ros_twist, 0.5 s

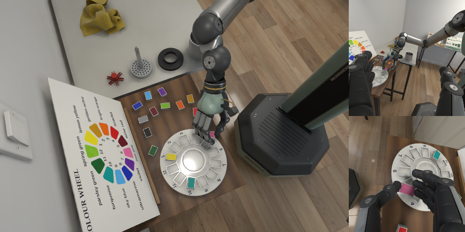R 557 -245 69, 44 47 -76, 89 -33 31, 21, tips 0 -20 144, 23 19 146, 0 19 146, -23 21 147. L 515 87 327, -24 -97 -7, -97 23 10, 126, tips 0 76 145, 23 -74 147, 0 -74 147, -23 -74 147. Camera 788 -184 748, -27 -26 -93, -69 72 0

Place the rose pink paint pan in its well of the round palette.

right_twist: {linear: {x: 0.034, y: 0.079, z: -0.020}, angular: {x: 0.01, y: -0.01, z: 0.58}}
right_gripper: {position: 0.019}
right_thumb: {thumb_x: 0.000, thumb_y: 0.000, thumb_z: 0.000}
right_index: {index_x: 0.000, index_y: 0.000, index_z: 0.000}
right_middle: {middle_x: 0.000, middle_y: 0.000, middle_z: 0.000}
right_ring: {ring_x: 0.000, ring_y: 0.000, ring_z: 0.000}
left_twist: {linear: {x: 0.000, y: 0.000, z: 0.000}, angular: {x: 0.00, y: 0.00, z: 0.00}}
left_gripper: {position: 0.126}
left_thumb: {thumb_x: 0.000, thumb_y: 0.000, thumb_z: 0.000}
left_index: {index_x: 0.000, index_y: 0.000, index_z: 0.000}
left_middle: {middle_x: 0.000, middle_y: 0.000, middle_z: 0.000}
left_ring: {ring_x: 0.000, ring_y: 0.000, ring_z: 0.000}
